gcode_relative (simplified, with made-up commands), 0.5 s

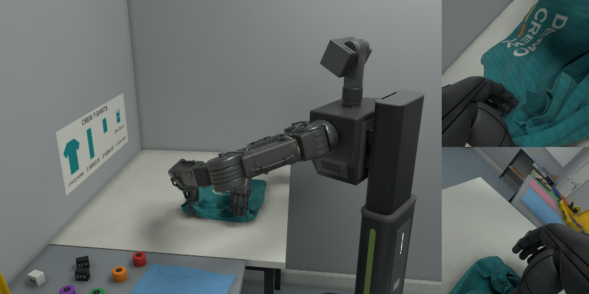R 297 270 38, -8 13 -99, -49 86 15, 61, tips 13 2 105, 18 76 105, 3 76 105, -11 76 102, -23 78 91. L 470 354 33, 0 0 -100, -57 82 0, 60, tips 13 -3 104, 18 -76 105, 3 -76 105, -11 -76 102, -23 -77 91. Base. Camera -593 1302 775, 65 -68 -34, -73 -69 -3

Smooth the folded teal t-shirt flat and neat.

T1 G91 G1 X-3.0 Y5.3 Z-1.7 A0.6 B0.3 C0.0 S60.6
T2 G91 G1 X-5.8 Y5.9 Z-1.0 A2.1 B1.6 C0.0 S60.4
